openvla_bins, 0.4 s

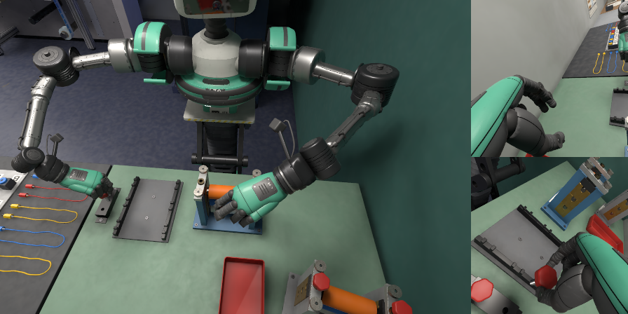R -438 114 793, -2 62 78, 100 -3 5, 18, tips 15 24 124, 15 69 125, 6 45 63, -10 43 56, -22 42 50. L -11 113 544, -41 51 76, 78 -23 58, 38, tips 15 -20 125, 24 -73 125, 6 -74 125, -10 -40 66, -22 -39 60. Base. Camera 849, 1 -62 -78

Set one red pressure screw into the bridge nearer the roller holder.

185 97 89 129 102 96 6 128 128 128 128 128 128 128 128 128 128 128 128 128 128 128 128 128 128 128 128 128 102 128 128 128 128 128 128 128 128 128 128 128 128 128 128 128 128 128 128
